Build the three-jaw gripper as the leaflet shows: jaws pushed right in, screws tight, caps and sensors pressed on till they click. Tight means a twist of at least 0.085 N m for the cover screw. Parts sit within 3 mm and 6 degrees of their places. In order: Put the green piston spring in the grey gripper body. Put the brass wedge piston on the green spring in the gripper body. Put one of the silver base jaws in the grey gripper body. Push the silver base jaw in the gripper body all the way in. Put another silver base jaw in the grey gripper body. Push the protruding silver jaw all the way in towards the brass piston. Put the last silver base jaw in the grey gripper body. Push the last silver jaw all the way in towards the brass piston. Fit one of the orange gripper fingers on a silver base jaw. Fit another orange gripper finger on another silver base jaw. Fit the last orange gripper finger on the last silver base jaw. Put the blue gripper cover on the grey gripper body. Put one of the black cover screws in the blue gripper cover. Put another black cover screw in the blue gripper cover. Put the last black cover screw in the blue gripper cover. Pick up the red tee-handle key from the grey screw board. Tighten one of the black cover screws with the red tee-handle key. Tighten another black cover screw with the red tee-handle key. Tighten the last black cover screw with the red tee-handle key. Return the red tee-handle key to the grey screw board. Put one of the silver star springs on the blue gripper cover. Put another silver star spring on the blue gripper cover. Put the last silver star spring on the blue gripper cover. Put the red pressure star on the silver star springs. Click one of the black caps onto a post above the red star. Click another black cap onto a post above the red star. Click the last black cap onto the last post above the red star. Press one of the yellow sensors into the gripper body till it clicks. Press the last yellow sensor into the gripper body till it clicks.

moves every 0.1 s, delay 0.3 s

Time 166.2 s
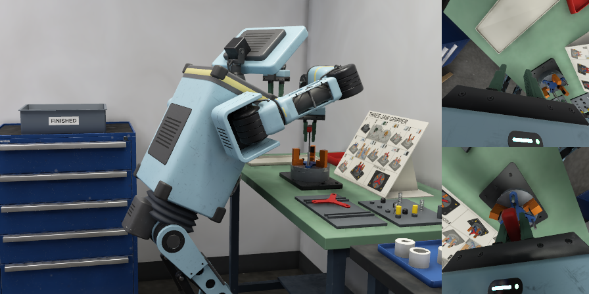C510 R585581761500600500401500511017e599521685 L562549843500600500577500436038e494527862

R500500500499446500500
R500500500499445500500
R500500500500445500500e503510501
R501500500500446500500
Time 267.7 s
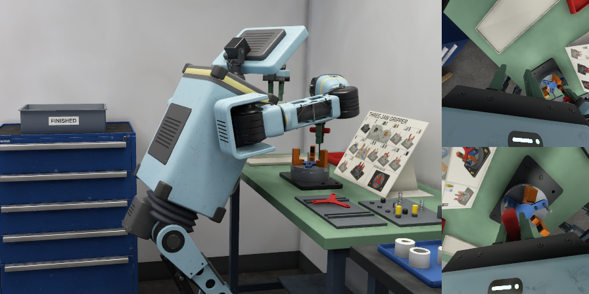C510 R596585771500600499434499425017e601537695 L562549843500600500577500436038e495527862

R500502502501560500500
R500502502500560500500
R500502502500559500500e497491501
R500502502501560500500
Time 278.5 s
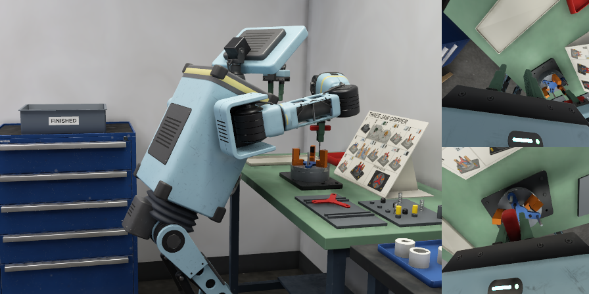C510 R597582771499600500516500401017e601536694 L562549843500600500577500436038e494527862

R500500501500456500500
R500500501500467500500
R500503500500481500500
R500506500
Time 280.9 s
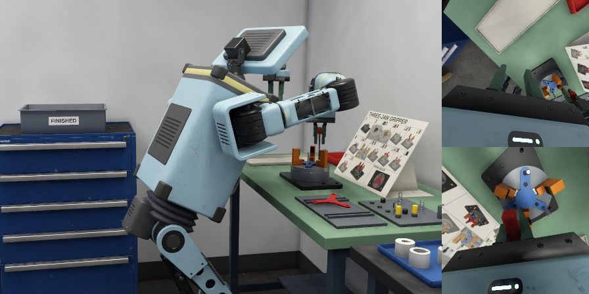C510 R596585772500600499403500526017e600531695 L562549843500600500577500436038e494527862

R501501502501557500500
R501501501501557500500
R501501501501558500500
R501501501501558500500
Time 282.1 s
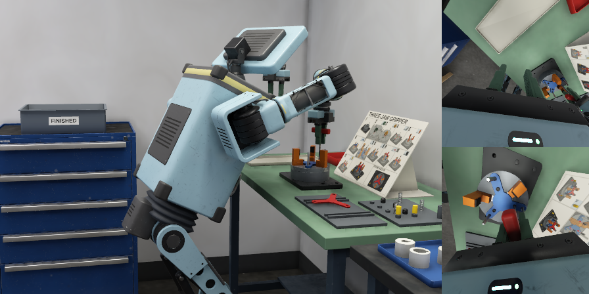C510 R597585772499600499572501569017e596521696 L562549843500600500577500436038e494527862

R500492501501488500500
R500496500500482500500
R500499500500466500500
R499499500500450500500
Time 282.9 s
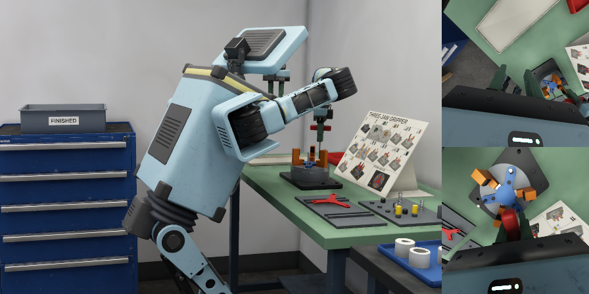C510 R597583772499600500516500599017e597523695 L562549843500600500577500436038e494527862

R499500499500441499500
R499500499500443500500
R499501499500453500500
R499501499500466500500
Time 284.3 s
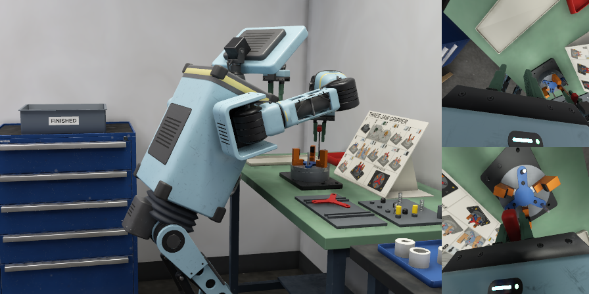C510 R596583772500600500402500520017e600531695 L562549843500600500577500436038e494527862

R500502498
R500503499
R500504500
R500505500
R500505500
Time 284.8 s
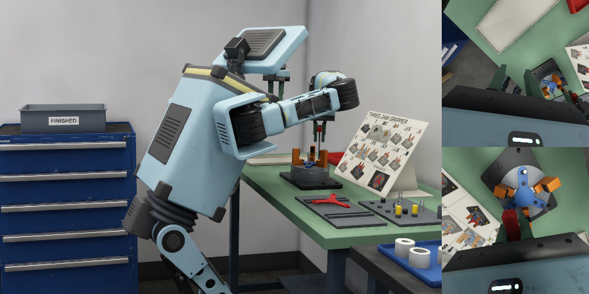C510 R596583772500600500402500520017e600531694 L562549843500600500577500436038e494527862

R499504500
hold
hold
hold
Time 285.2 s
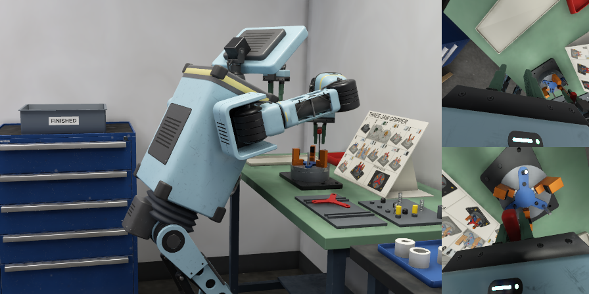C510 R596585772500600500402500520017e600532694 L562549843500600500577500436038e494527862

R500501500500517501505e498494502
R500501501500535501500
R500501501500542500500
R500501501500542500500
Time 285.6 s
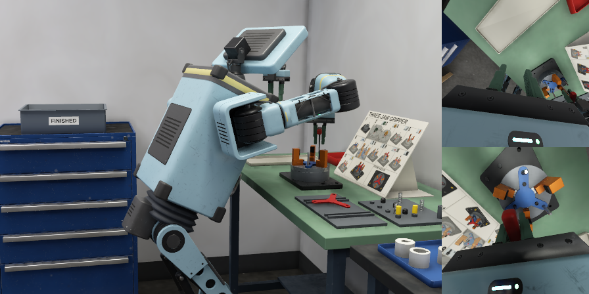C510 R596585772500600500403500522017e600532694 L562549843500600500577500436038e494527862

R500501501500541500500
R501501501500539501500
R500501501500525501500
R500501500500510500500
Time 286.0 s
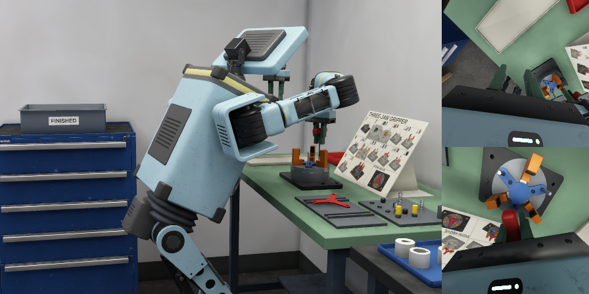C510 R596585772500600500439500579017e599528695 L562549843500600500577500436038e494527862

hold
hold
hold
hold
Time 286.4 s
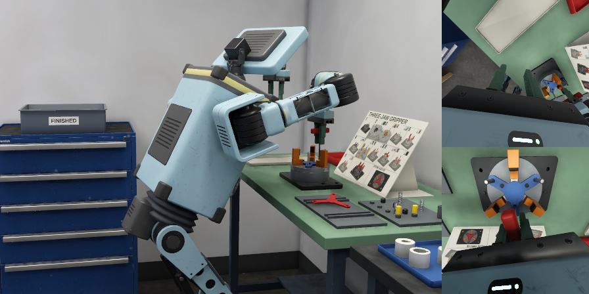C510 R596585772500600500458500591018e599528695 L562549843500600500577500436038e494527862

R500501501500512500500
R500501501500522500500
R500501501500517500505
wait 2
R500501501500501500505
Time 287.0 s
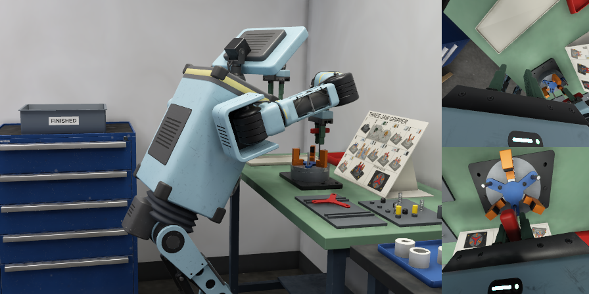C510 R597585772500600500475500597019e598527695 L562549843500600500577500436038e494527862

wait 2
R500500501500491500500
R500500501500482500500
R500500501500486500500
R500500500500495500505
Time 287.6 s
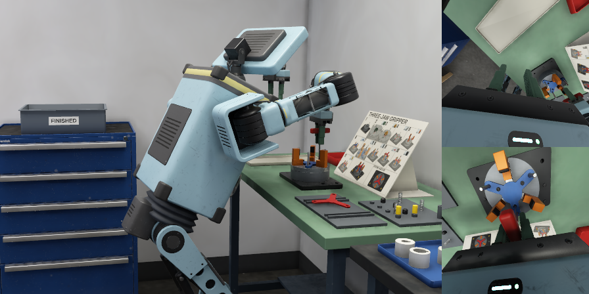C510 R597585772500600500476500597019e598527695 L562549843500600500577500436038e494527862

R500500500501499500500
hold
hold
hold
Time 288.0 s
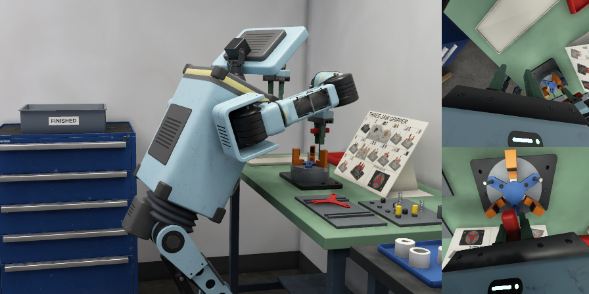C510 R596585772500600499461501592018e599528695 L562549843500600500577500436038e494527862

R500500501500500500490
hold
hold
R500488500
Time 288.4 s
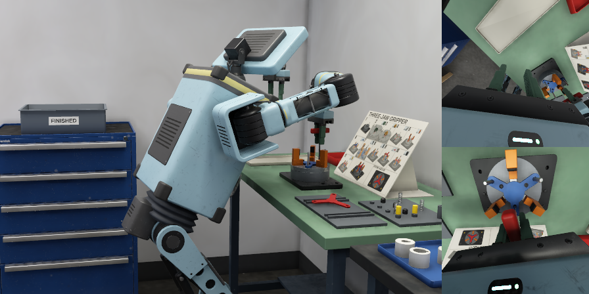C510 R596585772500600500460500592018e599528695 L562549843500600500577500436038e494527862

R500475499
R503465494500502500500
R506464487500505500500
R515473472500511500500
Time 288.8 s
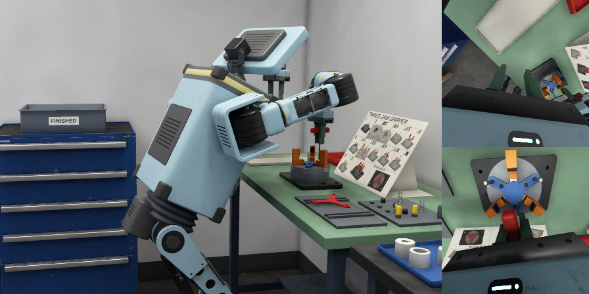C510 R596584772500600500460500592017e598527695 L562549843500600500577500436038e494527862

R523486457500517501500e507488459
R528495448500521501500e509495450
R530498445500522500500e507499447
R530500445499522500500e504501450
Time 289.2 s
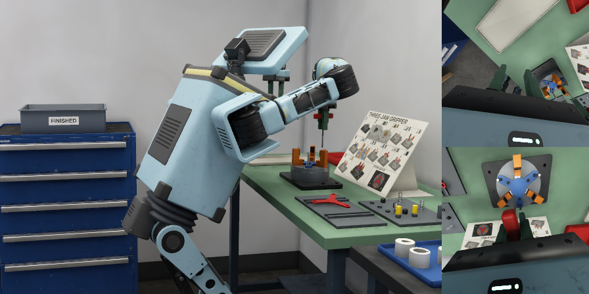C510 R601569763500600500472500596017e599519683 L562549843500600500577500436038e494527862

R529499445499521500500e500501451
R529500445500521500500
R530500445500522500500
R530499445499522500500
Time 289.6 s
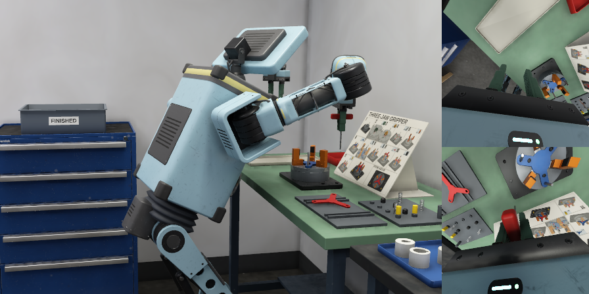C510 R612568743500600500500500600017e601519666 L562549843500600500577500436038e494527862

R530501445499522500500
R530500445500522500500e491506464
R530500445500522500500e490506467
R530500445500522500500e490506471
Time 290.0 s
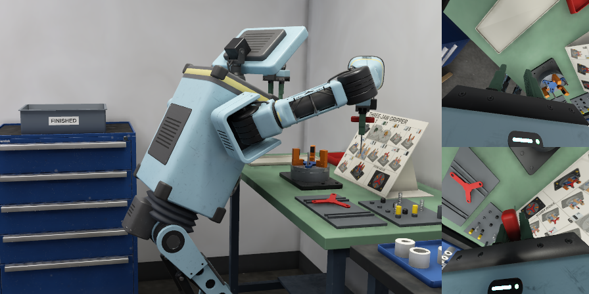C510 R625568718500600500533500595017e599522646 L562549843500600500577500436038e494527862

R530501445499522500500e490507475
R530499445499521500500e491507479
R530500444499522500500e492507482
R529499445500522499500e494504486
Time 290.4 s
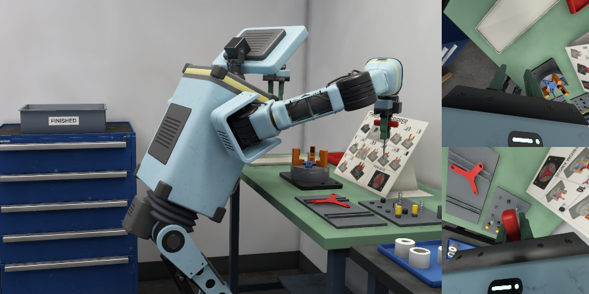C510 R638569695500600501562500578017e595525631 L562549843500600500577500436038e494527862

R529500445500522499500
R529501446500521500500
R528505449499520500500
R523515459499517500500
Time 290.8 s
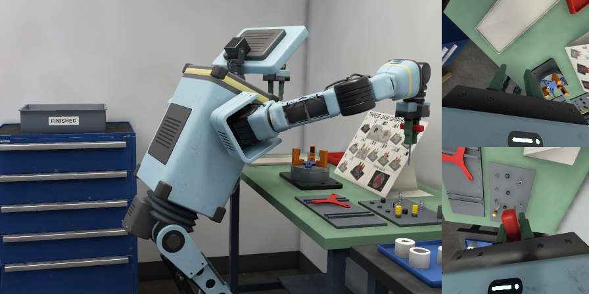C510 R653568667500600500586500551017e591528622 L562549843500600500577500436038e494527862

R517527470499512499500
R510537484499506499500
R504540495
R501531500
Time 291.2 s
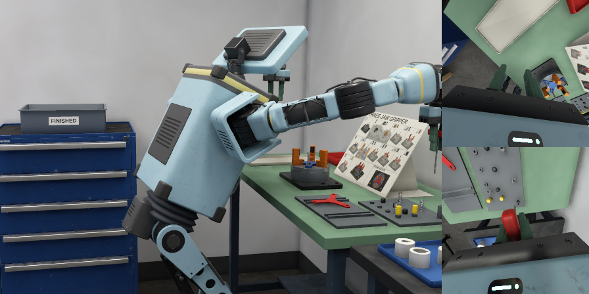C510 R664573647499600500597501525017e592532622 L562549843500600500577500436038e494527862

R500518501
R499509500
R500504500
hold
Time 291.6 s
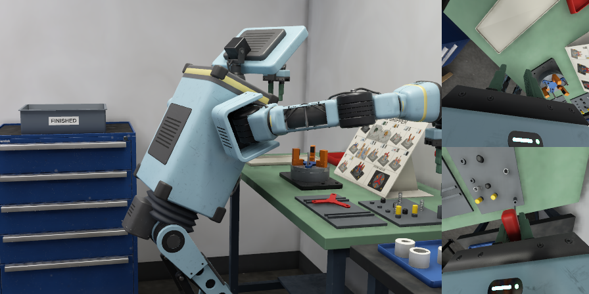C510 R665587645500600499598500522017e592537620 L562549843500600500577500436038e494527862

R500500501
hold
R500500500500501500500
hold
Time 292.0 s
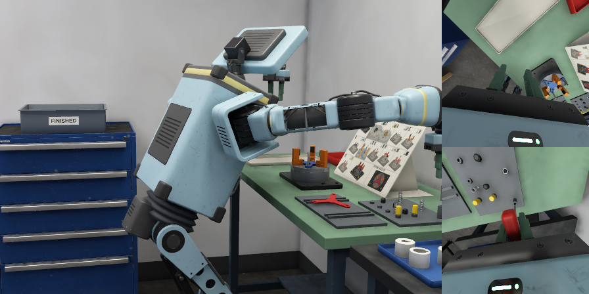C510 R665589645500600500598500522017e592538620 L562549843500600500577500436038e494527862

hold
R500505500
R500509501e500501500
R500510500e500500500
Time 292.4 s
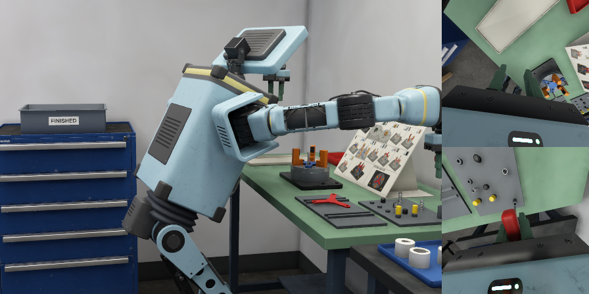C510 R665589645500600500598500521017e592538620 L562549843500600500577500436038e494527862

R501507500
R500506500
R500507500
hold
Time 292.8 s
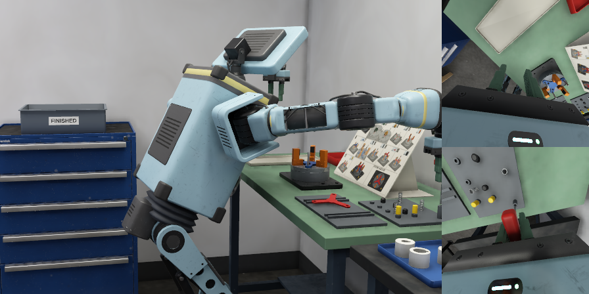C510 R665592645500600500598500521017e592538620 L562549843500600500577500436038e494527862

hold
hold
R500509500
R500518500
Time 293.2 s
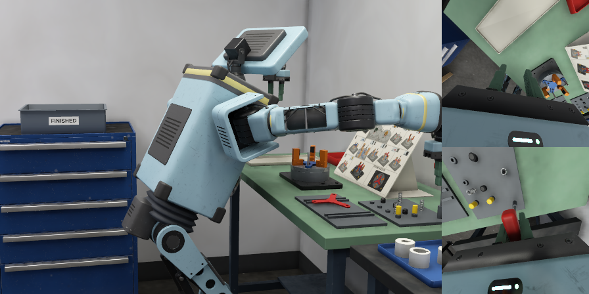C510 R666595645500600500598500521017e592539620 L562549843500600500577500436038e494527862

R500520499
R500515500
R500509500
R500503500500499500517
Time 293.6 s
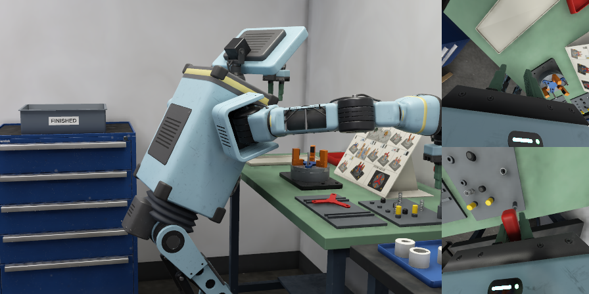C510 R665599645500600500598500521017e592541619 L562549843500600500577500436038e494527862

hold
R500500500500500500500
hold
hold
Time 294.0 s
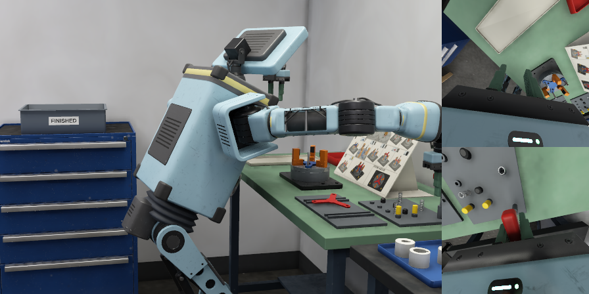C510 R665603645500600500598500522028e593542619 L562549843500600500577500436038e494527862

hold
hold
R500488500
R500475500
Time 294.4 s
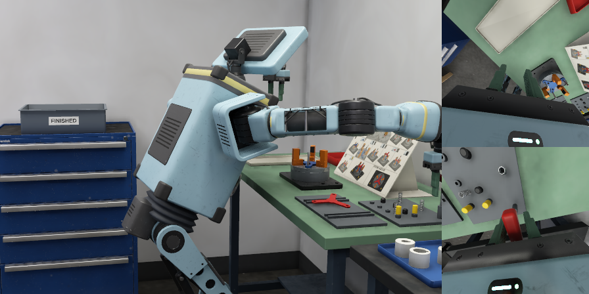C510 R665603645500600500598500522034e593542619 L562549843500600500577500436038e494527862

R500460501
R499453504500501500500
R496457514500502500500
R492471525500504500494e501484507
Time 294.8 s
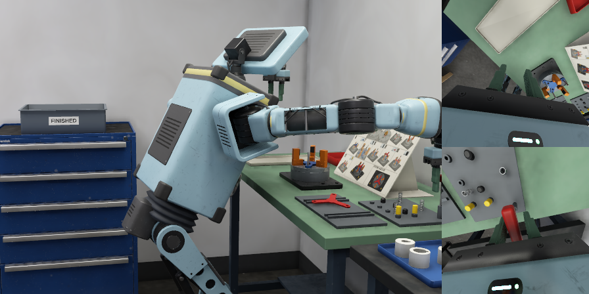C510 R666598645500600500598500522034e592541619 L562549843500600500577500436038e494527862

R488492538500506500500
R487510544500507500500
R490531534500506501500
R494545520500504501500
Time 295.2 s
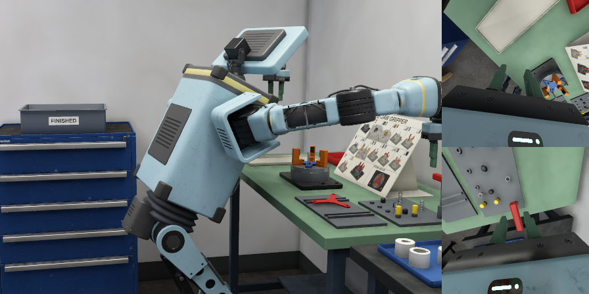C510 R663580653501600500599499517028e592533622 L562549843500600500577500436038e494527862

R498548508
R500542502
R500529500
R500518500
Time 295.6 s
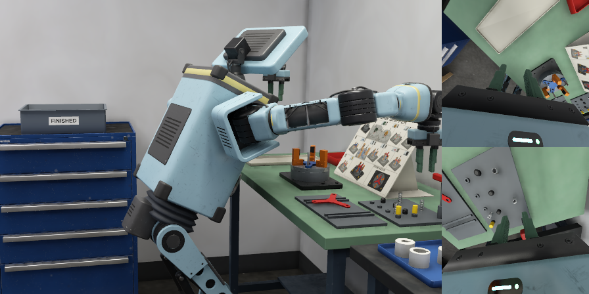C510 R659595666500600499600500510028e595538623 L562549843500600500577500436038e494527862

R500509500
hold
R500501500
hold
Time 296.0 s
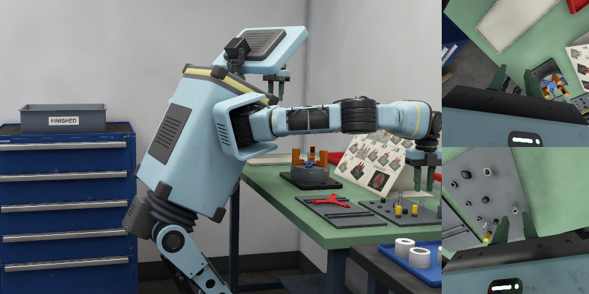C510 R659605666500600500600500510028e595542623 L562549843500600500577500436038e494527862

hold
hold
hold
R500510500e500500500
R499519501e502503502
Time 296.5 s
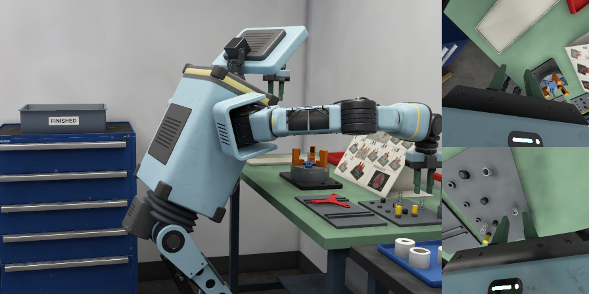C510 R659607666500600500600500510028e595542623 L562549843500600500577500436038e494527862

R500521501
R500517500
R500510500
R500503500
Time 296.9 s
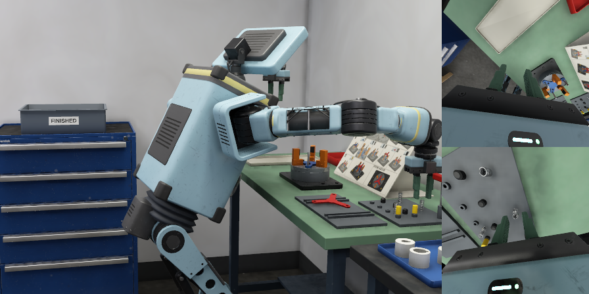C510 R659612666500600500600500510028e596543624 L562549843500600500577500436038e494527862

hold
R500500500500500500479
R500500500
hold
hold
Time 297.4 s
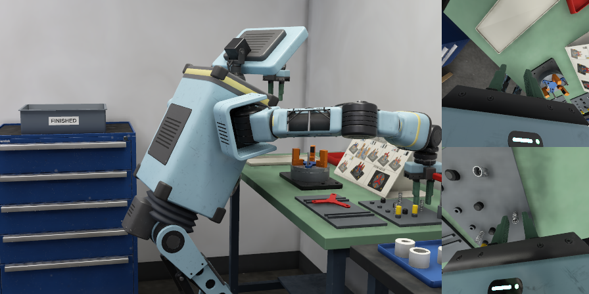C510 R659615666500600500600500510028e596544624 L562549843500600500577500436038e494527862

hold
hold
R500487500
R500473500
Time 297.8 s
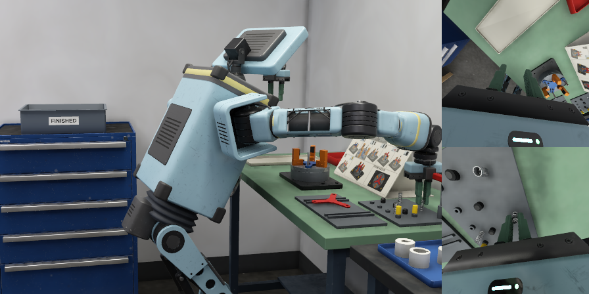C510 R659615666500600500600500510012e596545624 L562549843500600500577500436038e494527862

R500457500
R499446500
R498440502500499500500
R495443506500498500500e497477504
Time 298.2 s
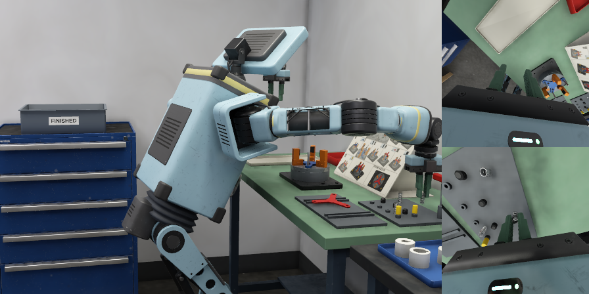C510 R659605666500600500600500510012e595541623 L562549843500600500577500436038e494527862

R487456518500495500500e498480505
R478471531500491500500e499483506
R470487542500488500500
R466495549500486500500
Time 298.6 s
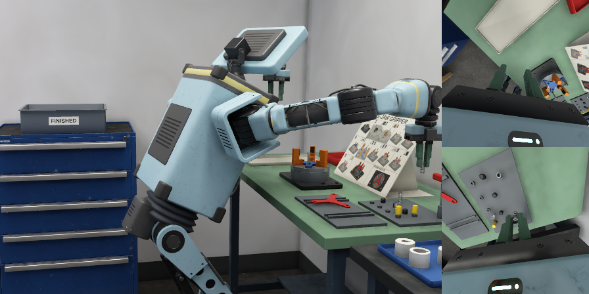C510 R658583668500600500599500512012e594534624 L562549843500600500577500436038e494527862

R464500552500485501500
R463501553500484501500
R463500552500484501500
R463500552500485500500e508491526
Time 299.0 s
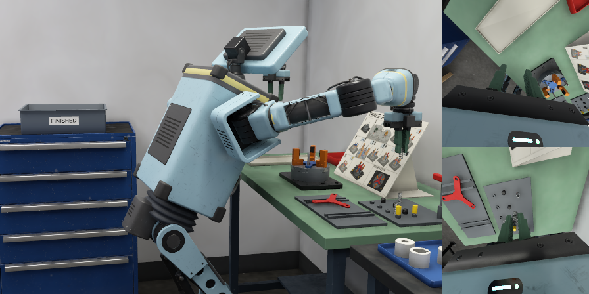C510 R642578689501600500594500533012e595528628 L562549843500600500577500436038e494527862

R463500552501485500500e508490530
R463500552501485501500e508490535
R464500552500485501500e507491537
R464500552500484500500e506492541
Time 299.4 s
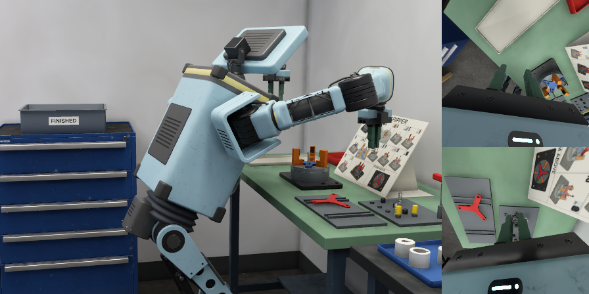C510 R626578712501600500584500554012e598525640 L562549843500600500577500436038e494527862

R463500552500484500500e504493544
R463500552501485500500
R464500552501485500500
R464500551500485500500
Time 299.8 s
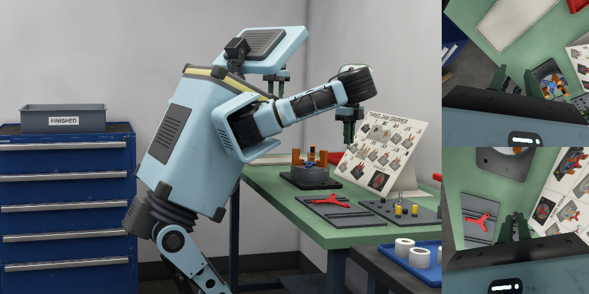C510 R610578734500600499569501572012e601521658 L562549843500600500577500436038e494527862

R463500551500485500500
R463500551500485500500
R465500549501485501500
R468501545501487501500
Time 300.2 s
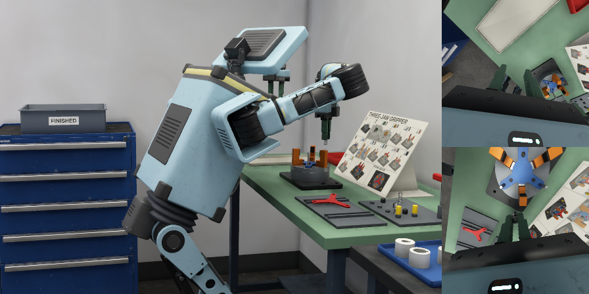C510 R596578754500600499553501584012e601520674 L562549843500600500577500436038e494527862

R474503537501489500500
R481505527500492499500
R490507515500496500500
R496508506
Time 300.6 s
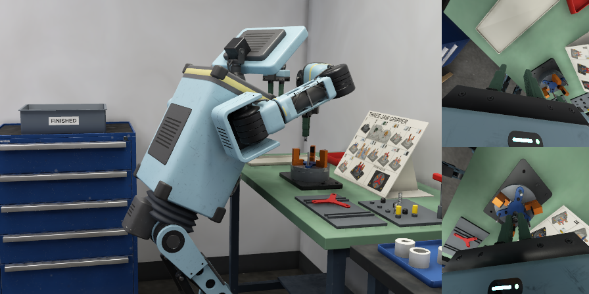C510 R582578774499600499535501594012e595521696 L562549843500600500577500436038e494527862

R500506501
R500504499
hold
hold
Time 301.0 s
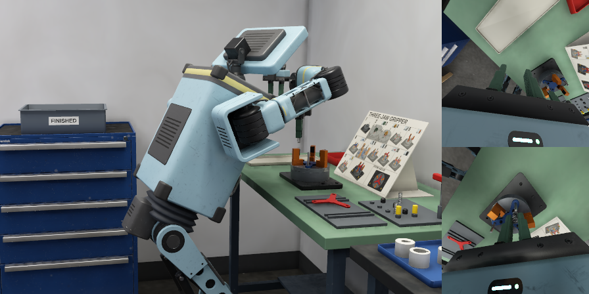C510 R577581780499600499529501596012e592523704 L562549843500600500577500436038e494527862

hold
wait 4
R501505501500499500500
R501509501
R500510501
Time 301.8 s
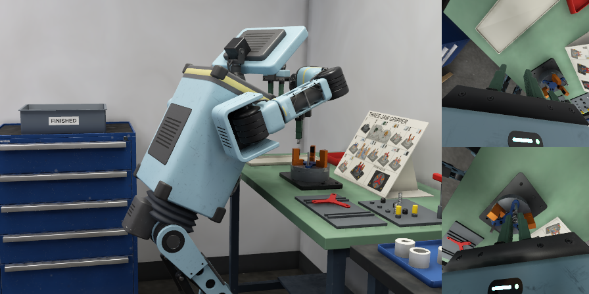C510 R577582780499600499530501596012e592523704 L562549843500600500577500436038e494527862

R500508501e499498500
R500507500e500500500
R500506500
hold
